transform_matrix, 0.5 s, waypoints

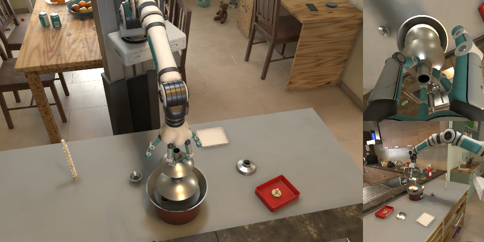R 749 -185 282, 4 -1 -100, 97 -24 4, 35, tips 0 -26 146, 90 -29 145, 15 21 146, -15 21 146, -90 -29 145. Base. Camera 1384 -542 1096, -64 38 -67, 51 86 0
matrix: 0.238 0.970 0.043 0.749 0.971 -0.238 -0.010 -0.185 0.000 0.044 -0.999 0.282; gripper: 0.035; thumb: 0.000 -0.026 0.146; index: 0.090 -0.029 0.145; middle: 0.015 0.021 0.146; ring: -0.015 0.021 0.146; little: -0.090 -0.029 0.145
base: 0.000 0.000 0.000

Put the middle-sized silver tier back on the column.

matrix: 0.238 0.970 0.043 0.749 0.971 -0.237 -0.010 -0.184 0.000 0.044 -0.999 0.274; gripper: 0.021; thumb: 0.000 -0.011 0.139; middle: 0.007 0.010 0.140; ring: -0.007 0.009 0.140
